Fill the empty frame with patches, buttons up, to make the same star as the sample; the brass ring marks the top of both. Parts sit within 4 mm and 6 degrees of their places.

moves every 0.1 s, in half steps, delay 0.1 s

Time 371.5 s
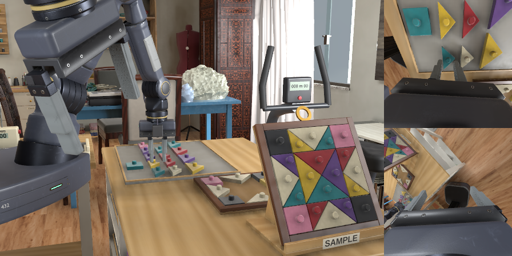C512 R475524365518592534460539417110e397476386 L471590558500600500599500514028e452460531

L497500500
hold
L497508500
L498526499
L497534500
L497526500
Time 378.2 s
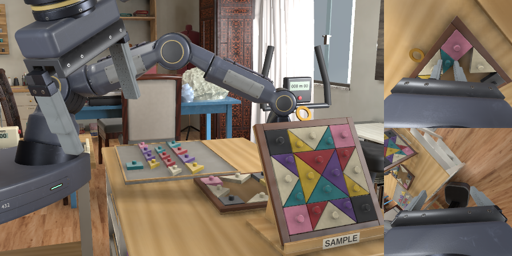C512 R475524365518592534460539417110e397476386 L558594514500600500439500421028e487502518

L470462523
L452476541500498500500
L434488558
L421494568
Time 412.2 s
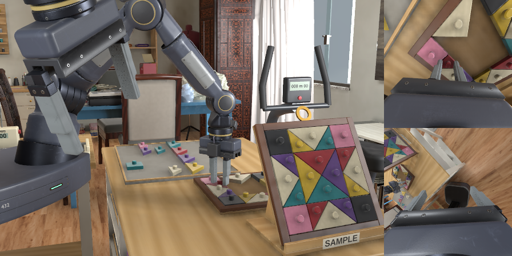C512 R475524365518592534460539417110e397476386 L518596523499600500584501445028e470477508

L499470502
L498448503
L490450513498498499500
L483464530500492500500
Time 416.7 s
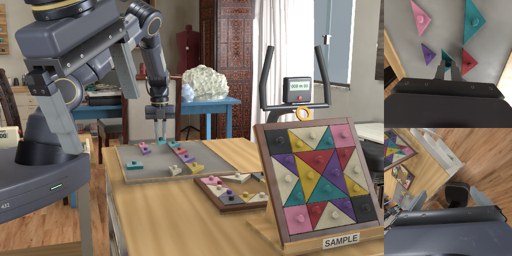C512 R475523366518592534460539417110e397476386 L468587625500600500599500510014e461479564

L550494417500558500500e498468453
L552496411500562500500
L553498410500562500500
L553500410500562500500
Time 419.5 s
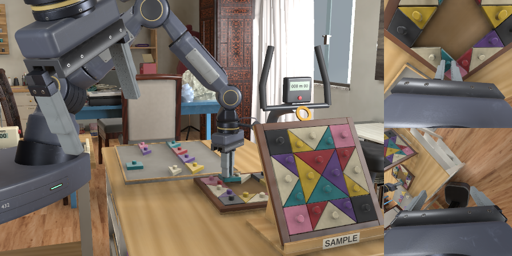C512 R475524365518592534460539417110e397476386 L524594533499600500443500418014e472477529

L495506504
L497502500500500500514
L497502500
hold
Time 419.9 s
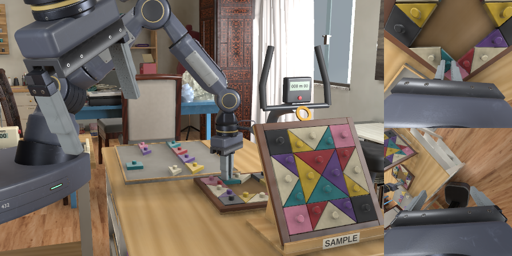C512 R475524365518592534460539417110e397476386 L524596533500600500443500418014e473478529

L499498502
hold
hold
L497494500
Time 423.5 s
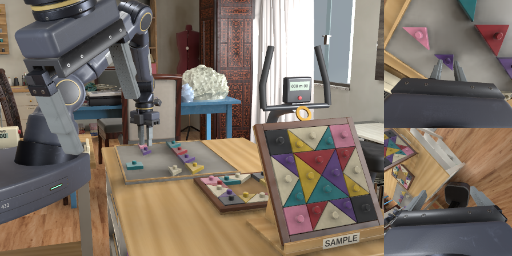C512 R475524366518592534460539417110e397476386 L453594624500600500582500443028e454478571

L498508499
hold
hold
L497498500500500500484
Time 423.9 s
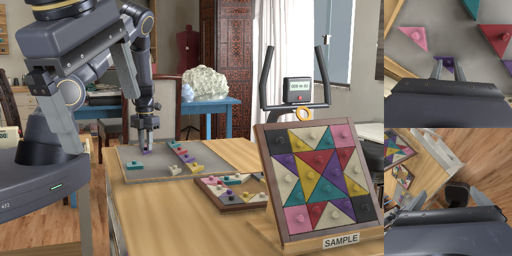C512 R475523366518592534460539417110e397476386 L453596624500600500582500443028e455479572

hold
hold
hold
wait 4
L498494499
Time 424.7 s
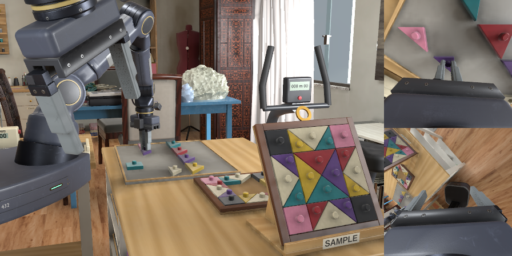C512 R475523366518592534460539417110e397476386 L453596624500600500582500443014e455479572

L498472499
L501448498
L510448490500502500500
L520462477500506500500
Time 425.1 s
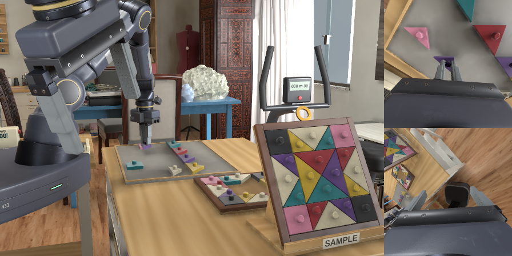C512 R475523366518592534460539417110e397476386 L454589624500600500582500443014e453476570

L540476457500512500500
L558488443500514500500
L569494432500518500500
L575498426500520500500
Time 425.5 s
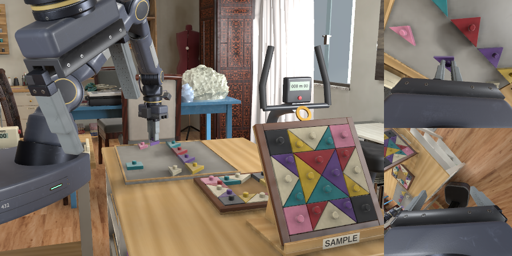C512 R475524366518592534460539417110e397476386 L464585614500600500577500436014e452470562

L575498424500518500500
L575498426500518500500
L576498425498520499500
L576500425498520499500e523500460
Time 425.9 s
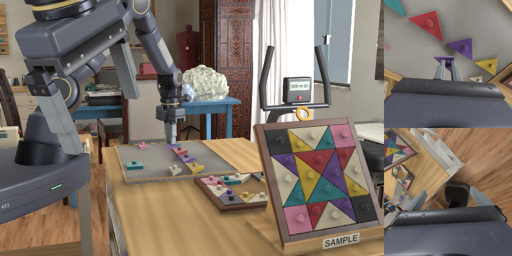C512 R475524366518592534460539417110e397476386 L481585598499600500567501425014e455467554

L574500425500520500500
L574498425500518500500
L575498426500518497500
L576498425500520497500
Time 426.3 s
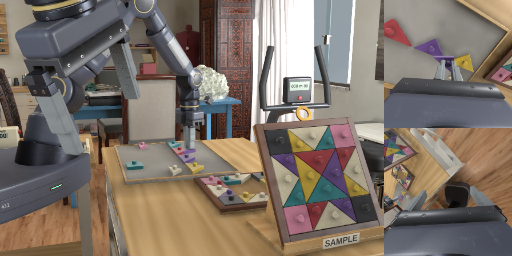C512 R475524366518592534460539417110e397476386 L498585581500600500555500417014e460468545

L574498428500520500500
L576498425500520500500
L578500423498520499500
L575498424498518499500
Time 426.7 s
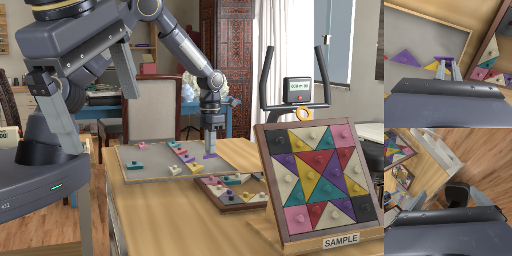C512 R475524366518592534460539417110e397476386 L515585564500600500542500409014e465471537

L574498428500518500500
L576498425500520500500
L570502430501518498500
L566506435500516497500
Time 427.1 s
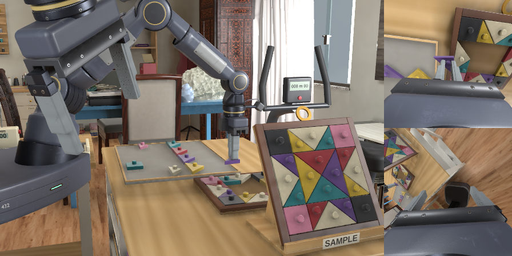C512 R475524365518592534460539417110e397476386 L532585548500600500528500404014e472477529

L554514445498514499500e531542468
L536520462500510500500
L519514482
hold
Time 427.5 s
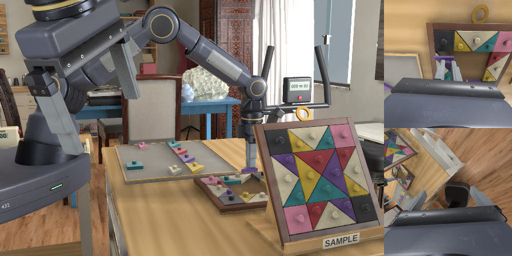C512 R475524365518592534460539417110e397476386 L543589537500600500519500402014e478485523

L499498502498500499500
hold
L497500500
L497512500
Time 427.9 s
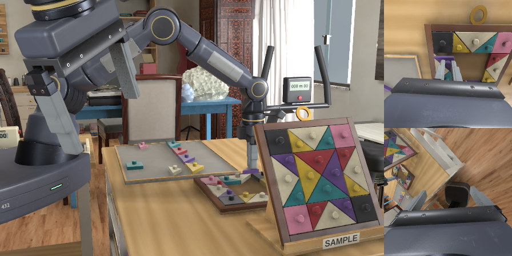C512 R475523366518592534460539417110e397476386 L543589538500600500519500402014e479486523

L497524500
L497526500500502500500
L499520502
L499514504
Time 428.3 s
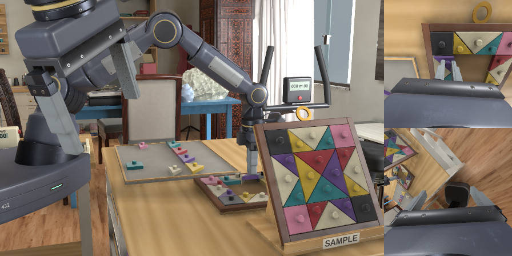C512 R475524365518592534460539417110e397476386 L543594538500600500519500402014e480489523

L498510506
L496506505
L499504502500500500514
hold
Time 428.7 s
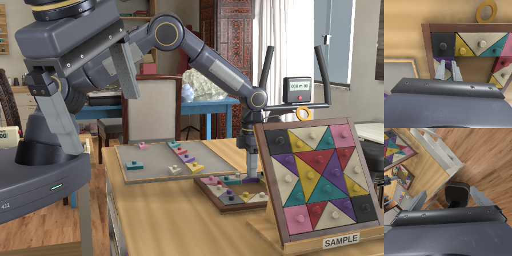C512 R475524366518592534460539417110e397476386 L543596539500600500519500402014e481490523

hold
hold
hold
hold
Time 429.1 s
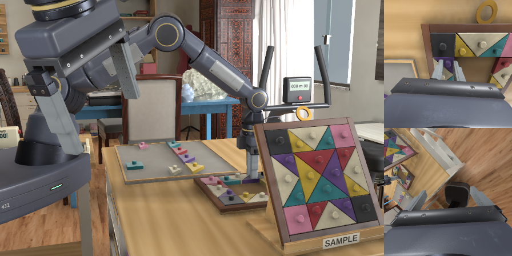C512 R475523365518592534460539417110e397476386 L543596538500600500518500402028e482491523

L497492500
L497470500
L496448502501498498500
L488448513500490500500
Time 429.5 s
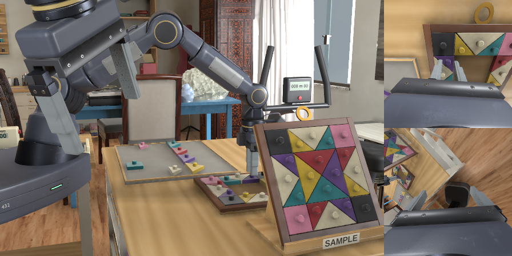C512 R475524366518592534460539417110e397476386 L543592538500600500519500402028e481489523

L478462529500480500500
L464478551500468500500
L453486570500456500500
L442494584500448500500
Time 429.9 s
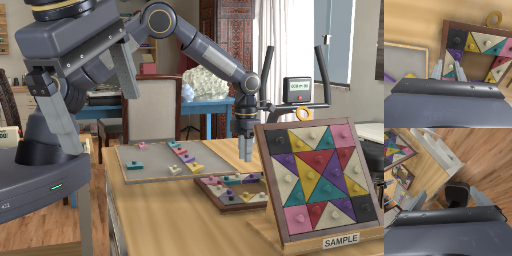C512 R475524365518592534460539417110e397476386 L537585547500600500537500407028e476482526

L438498589500446500500
L438500593500444500500
L440498590500444500500
L436498592500444500500
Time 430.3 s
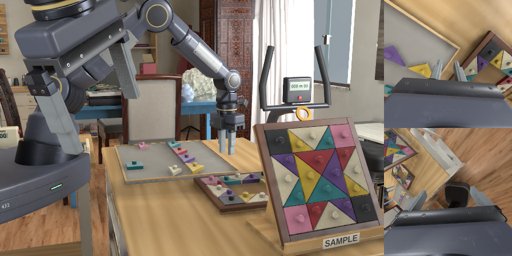C512 R475524366518592534460539417110e397476386 L523585569500600500576500435028e472477535

L437498590500446500500
L435498594500442500500e496502529
L436498592500444500500
L437498590500446500500
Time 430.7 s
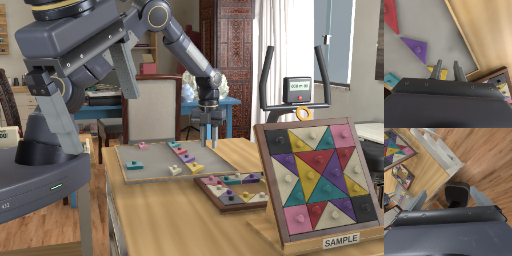C512 R475523366518592534460539417110e397476386 L511585587500600500594500467028e470477540

L437498590500444500500
L436498592502444501500
L438500589502446501500
L442504584500448500500
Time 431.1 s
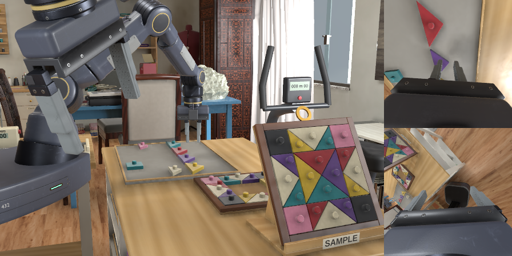C512 R475523366518592534460539417110e397476386 L497585607500600500600500509028e470479549

L443508582500450500500
L452518567501460498500
L466524545501472498500
L483516522500484500500
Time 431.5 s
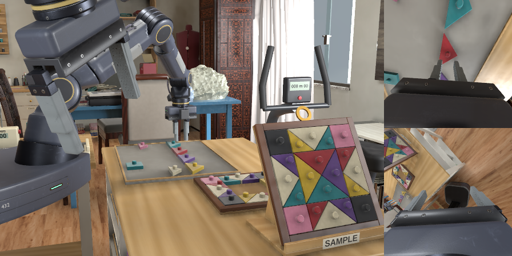C512 R475523366518592534460539417110e397476386 L486588623500600500591500541028e470485559

hold
hold
L498498499
L498502499
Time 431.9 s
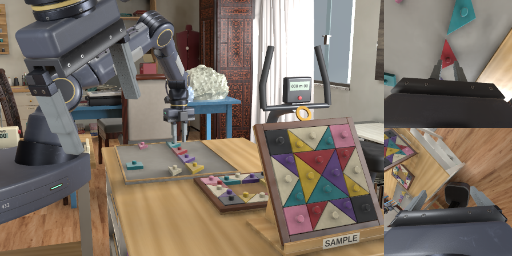C512 R475524366518592534460539417110e397476386 L485590624500600500589500546028e470488561

L498518499
L498532499
L498530499
L498520499501500498485
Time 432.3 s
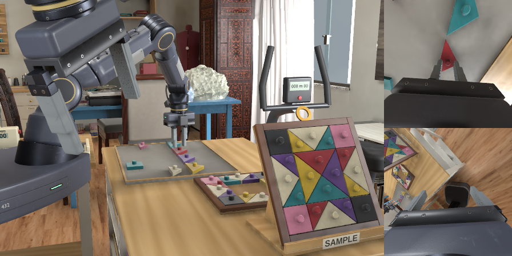C512 R475523366518592534460539417110e397476386 L485595624500600500589500546028e471490562

hold
hold
L498498499
hold
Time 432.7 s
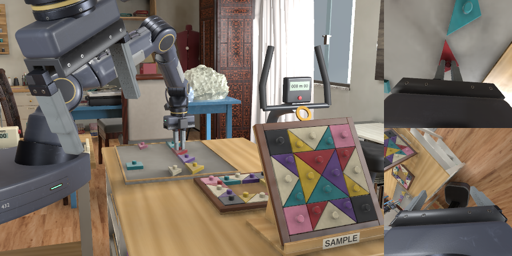C512 R475523366518592534460539417110e397476386 L485597624500600500589500546014e472491563

L498498499500500500497
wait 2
L497494500
L497470500
L498446499500502500500e493474482
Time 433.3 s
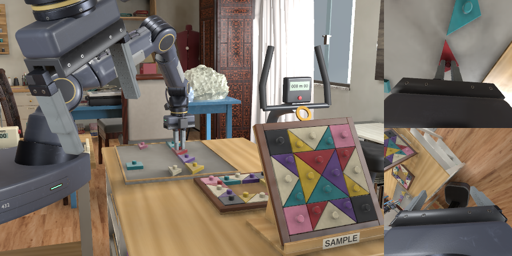C512 R475524366518592534460539417110e397476386 L485596624500600500589500546014e472491563

L504448488500512500500
L511462476500524500500
L522476457500538500500
L530486443500550500500
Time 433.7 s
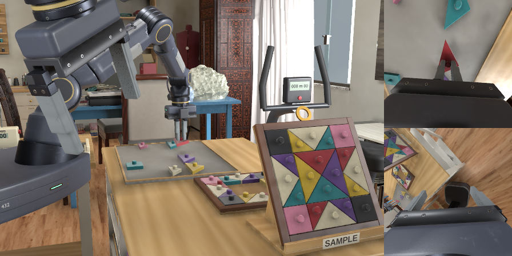C512 R475523366518592534460539417110e397476386 L487586621500600501594500534014e470485558

L537494430500560500500
L541496426500564500500
L542498424500564500500
L542498424499564502500
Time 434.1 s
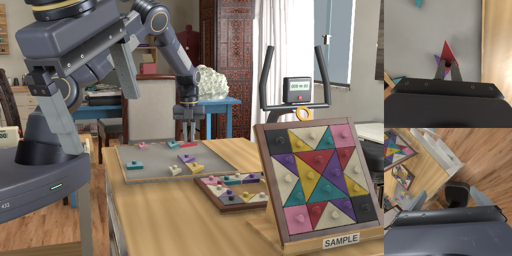C512 R475524366518592534460539417110e397476386 L498585603500600500598500483014e468477550

L541498426500564500500
L542498424500566500500
L541498426500564500500
L543498422498566499500
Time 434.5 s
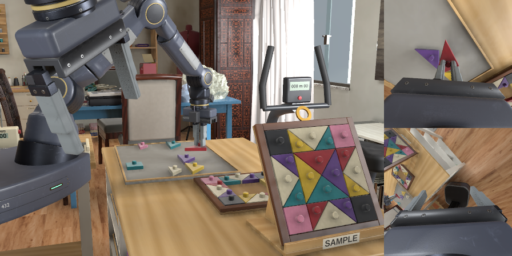C512 R475523366518592534460539417110e397476386 L506585589500600500582500443014e467474545

L541498426500564500500
L540498427500564500500
L542500424500564500500
L542498424500564500500e510506473
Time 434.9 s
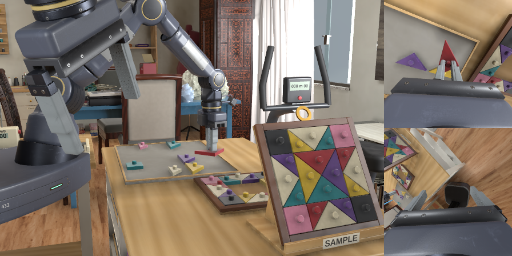C512 R475524366518592534460539417110e397476386 L516585572500600500545500410014e467473541

L541498426500564500500e513508472
L542498424498564499500
L541498426498564499500
L541498426500564500500
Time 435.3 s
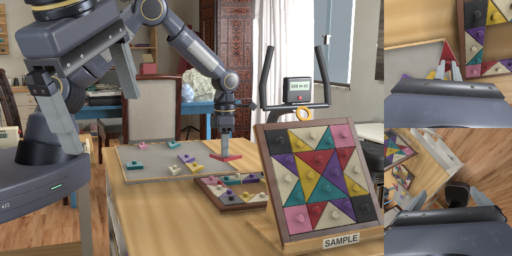C512 R475524366518592534460539417110e397476386 L525585556500600500497500400014e469474536

L542498424500566500500
L542500424500566500500
L541498426500564500500
L541498428500562500500
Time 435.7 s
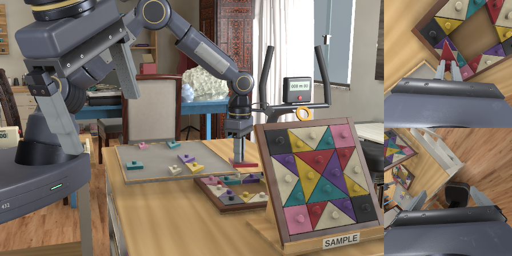C512 R475524365518592534460539417110e397476386 L536585537500600500444500417014e474479530

L540502430498560499500
L536506435498556499500
L528514446501546498500
L518518463501532498500
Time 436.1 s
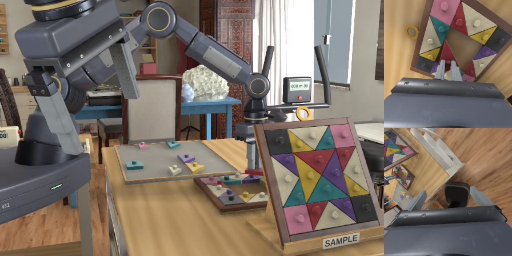C512 R475524365518592534460539417110e397476386 L544586524500600499417499445014e477483527

L509512482498516499500
L502504497498504499500
hold
L497498500500500500500
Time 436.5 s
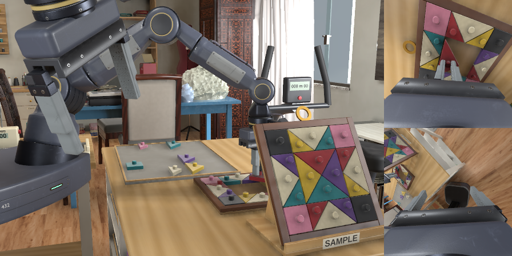C512 R475523366518592534460539417110e397476386 L546589520500600499411500454014e480487526

hold
L498500499
L500512500
L499524502
L499526502500498500500
L497520500
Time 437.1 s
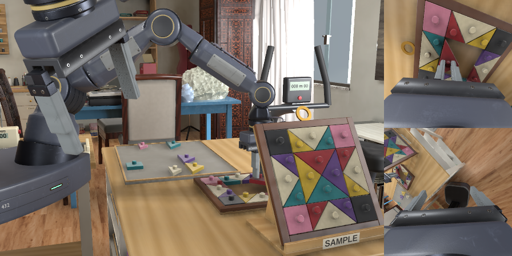C512 R475524365518592534460539417110e397476386 L546592520500600499411500454014e481489525

L500514500
L502510501
L502506501
L499504502500500500514
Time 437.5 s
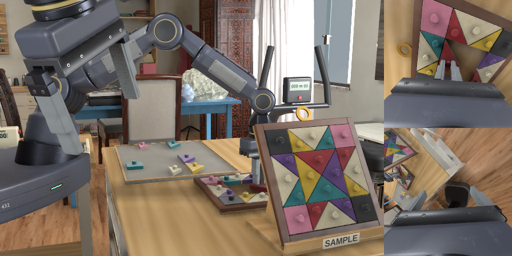C512 R475524365518592534460539417110e397476386 L546596520500600500412500453014e482491525

hold
hold
hold
hold
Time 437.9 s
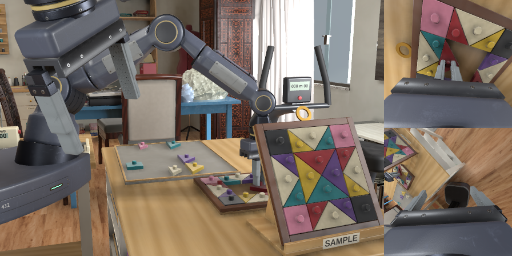C512 R475524365518592534460539417110e397476386 L546596521500600500412499453018e482492525

hold
L500494500
L500470500
L496446502
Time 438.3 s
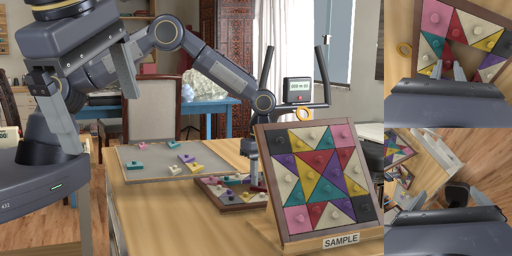C512 R475524365518592534460539417110e397476386 L546595521500600500412499453028e482492525

L488448513501498498500
L478462529500494500500
L463478550500490500500
L449488572500488500500
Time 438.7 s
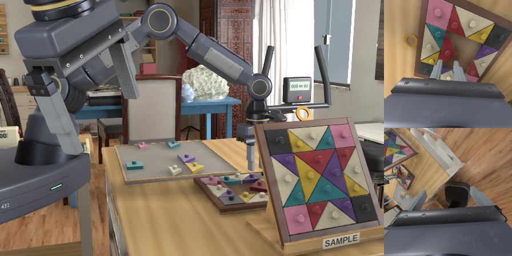C512 R475524365518592534460539417110e397476386 L542585527500600500414500450028e476482529

L439494584500486500500e470466533
L436496589500484500500
L434498591500484500500
L433498592500484500500
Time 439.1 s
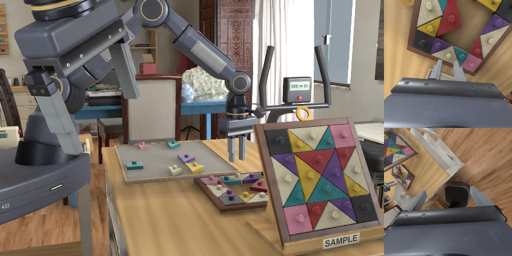C512 R475524365518592534460539417110e397476386 L529585546501600500420500440028e469475538

L433500592502484501500
L433498592502484501500
L436498589499484502500
L433498592500482500500
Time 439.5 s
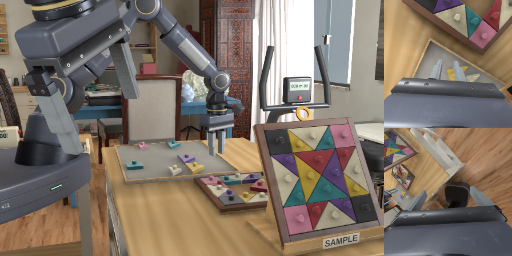C512 R475524366518592534460539417110e397476386 L516585564500600500427500432028e464471544

L434498591500484500500
L433500592500484500500
L437504588500484500500
L440508583500484500500
